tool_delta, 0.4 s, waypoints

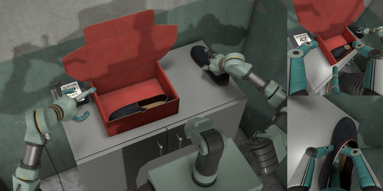R 273 1253 1153, -29 71 64, 91 0 41, 2, tips 0 -12 145, 4 5 142, -6 5 143. L -246 1040 803, 42 50 76, 70 -71 8, 100, tips 0 58 147, 50 -29 147, -50 -29 147. Base. Camera 1302, -2 79 62, 100 2 0

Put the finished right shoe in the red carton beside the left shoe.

R512494452502510497511t500521487i481486484m521486483 L500500500500500500501t500499500i500500500m500500500 B500500500
